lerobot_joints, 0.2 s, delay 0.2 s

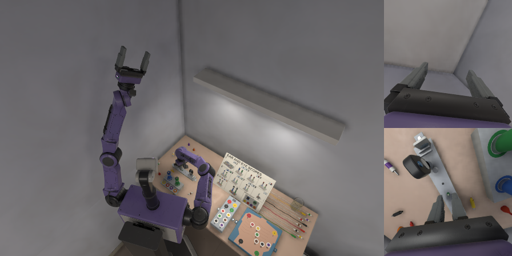R joints 93 0 57 60 -48 -76 24, 560 10 50, 0 0 -100, -78 62 0, 22. L joints 165 5 77 25 63 2 -15, 342 89 1160, 36 -32 87, 69 -54 -48, 94. Torso joints 743. Base. Camera -369 -332 1577, 66 18 -73, 26 -97 -1
{"right_j1.pos": 93.3, "right_j2.pos": 0.1, "right_j3.pos": 57.4, "right_j4.pos": 60.4, "right_j5.pos": -48.2, "right_j6.pos": -75.6, "right_j7.pos": 24.0, "right_grip.pos": 23, "left_j1.pos": 164.6, "left_j2.pos": 4.6, "left_j3.pos": 76.7, "left_j4.pos": 25.0, "left_j5.pos": 63.1, "left_j6.pos": 1.8, "left_j7.pos": -14.7, "left_grip.pos": 100, "t1.pos": 743.2, "forward.pos": 0.0, "left.pos": 0.0, "turn_left.pos": 0.0}

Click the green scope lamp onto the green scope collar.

{"right_j1.pos": 92.8, "right_j2.pos": -0.2, "right_j3.pos": 57.2, "right_j4.pos": 59.9, "right_j5.pos": -48.6, "right_j6.pos": -75.0, "right_j7.pos": 23.3, "right_grip.pos": 23, "left_j1.pos": 164.6, "left_j2.pos": 4.7, "left_j3.pos": 76.7, "left_j4.pos": 25.1, "left_j5.pos": 63.1, "left_j6.pos": 1.8, "left_j7.pos": -14.7, "left_grip.pos": 100, "t1.pos": 743.2, "forward.pos": 0.1, "left.pos": 0.0, "turn_left.pos": 0.0}
